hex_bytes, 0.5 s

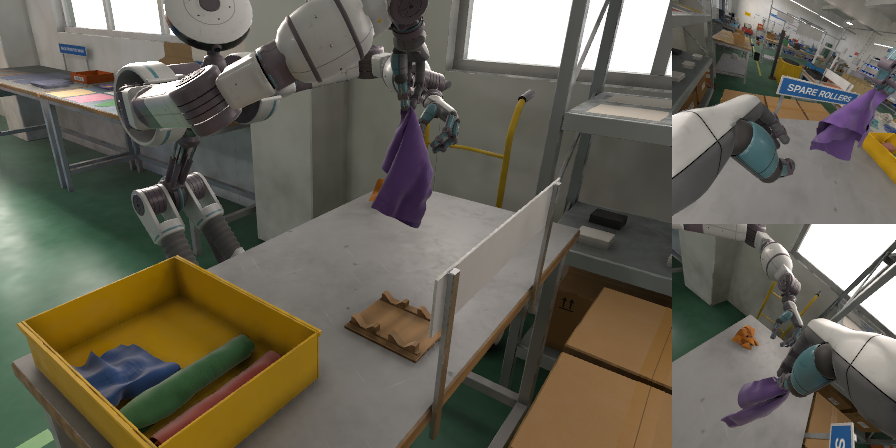R 162 214 1138, -1 100 0, 49 0 87, 0, tips 18 49 153, 26 63 154, 5 62 154. L 260 363 1332, -48 64 -60, -78 0 63, 28, tips 22 -34 153, 30 -83 154, 6 -83 154. Base. Camera 1465, 0 42 91, 100 -1 0

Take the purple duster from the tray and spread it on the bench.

8157F37E87F07F16F1FFF800800800800800800800800800800800800800800800C31800800800800800800800800800800800800
